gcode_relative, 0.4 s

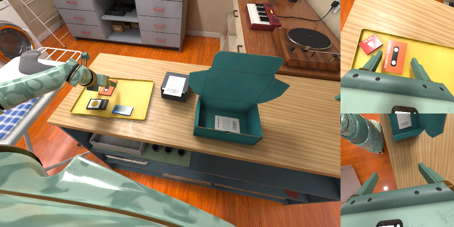R 475 -312 1086, -5 22 -97, 98 20 0, 110. L 480 502 887, 57 16 -81, 25 -97 -1, 78. Base. Head 22 56. Camera 125 27 1384, 52 21 -83, 38 -93 0

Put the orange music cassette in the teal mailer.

T2 G91 G1 X2.0 Y1.2 Z-6.6 A0.0 B0.0 C0.0 S75.2
